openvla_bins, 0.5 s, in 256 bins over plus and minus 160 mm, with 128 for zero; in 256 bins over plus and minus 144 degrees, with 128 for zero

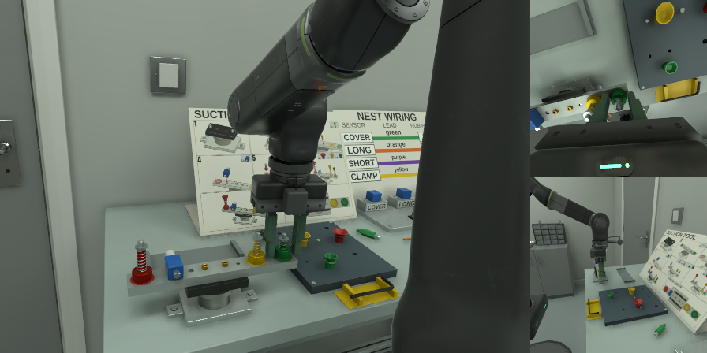R 30 117 583, -7 95 29, 97 0 24, 33. Base. Camera 364, 7 -95 -29

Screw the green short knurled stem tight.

128 128 128 126 158 137 5 128 128 128
